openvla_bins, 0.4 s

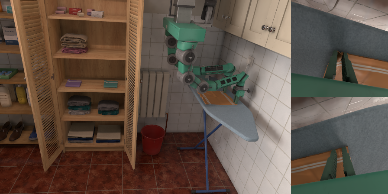R 773 56 1855, -6 90 44, 10 45 -89, 16. L 748 -42 2048, -6 89 44, 10 45 -89, 14. Base. Camera 1705, 6 -89 -44

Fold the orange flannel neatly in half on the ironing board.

128 128 128 128 128 128 15 128 127 128 128 128 128 14 128 128 128
